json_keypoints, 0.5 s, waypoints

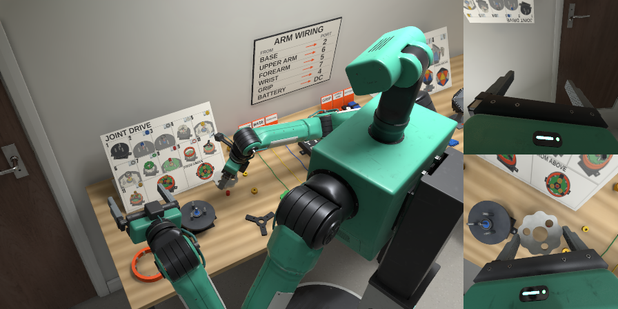R 525 49 922, 32 12 -94, 37 -93 1, 90. L 402 469 1264, 97 -23 -7, 24 95 19, 110. Base. Camera -191 769 1996, 50 -52 -69, -72 -70 1
{"right": {"points": [486.1, 34.2, 1034.6, 504.4, 100.0, 921.6, 544.9, -2.5, 922.2]}, "left": {"points": [285.2, 496.4, 1273.1, 417.2, 530.8, 1276.6, 386.1, 406.9, 1252.3]}, "base": [0.0, 0.0, 0.000]}

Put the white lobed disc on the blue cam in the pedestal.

{"right": {"points": [477.2, 164.1, 1037.4, 487.9, 228.9, 925.2, 538.6, 142.4, 924.8]}, "left": {"points": [285.2, 496.8, 1272.9, 417.2, 531.0, 1276.6, 386.0, 407.2, 1252.1]}, "base": [0.0, -0.2, 0.000]}
